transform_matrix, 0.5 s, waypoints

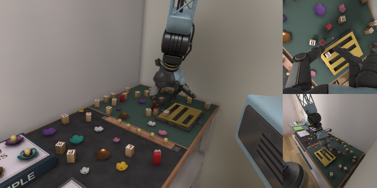R 635 324 80, 40 2 -92, 44 -88 17, 30, tips 0 -28 176, 30 125 157, 0 25 178, -30 125 157. Base. Camera -102 374 394, 93 6 -37, 9 -99 6
matrix: 0.801 0.445 0.401 0.635 0.477 -0.879 0.024 0.324 0.363 0.172 -0.916 0.080; gripper: 0.030; thumb: 0.000 -0.028 0.176; index: 0.030 0.125 0.157; middle: 0.000 0.025 0.178; ring: -0.030 0.125 0.157
base: 0.000 0.000 0.000

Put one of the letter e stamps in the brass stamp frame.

matrix: 0.411 0.826 0.386 0.642 0.744 -0.549 0.381 0.336 0.527 0.131 -0.840 0.077; thumb: 0.000 -0.027 0.176; middle: 0.000 0.026 0.178
